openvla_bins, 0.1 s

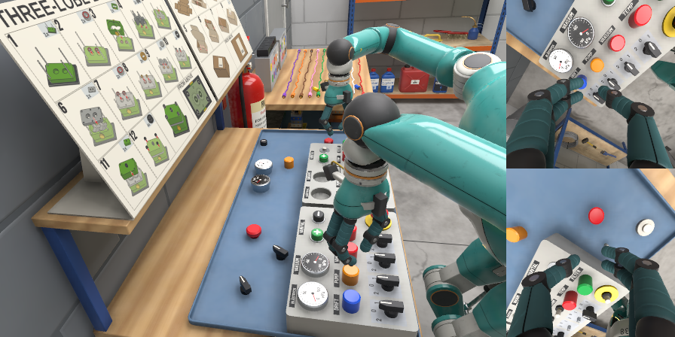R 259 -122 1108, 9 84 54, 88 -32 35, 31, tips 0 -24 145, 12 24 146, -12 24 146. L 171 133 596, 7 84 54, 89 -30 34, 21, tips 0 20 145, 12 -18 147, -12 -19 147. Base. Camera 1435, -8 -84 -54

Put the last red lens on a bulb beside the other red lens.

126 129 143 129 135 133 67 128 127 129 128 128 128 128 128 128 128 128 128 128 128 128 43 128 128 128 128 128 128 128 128 128 128 128 128
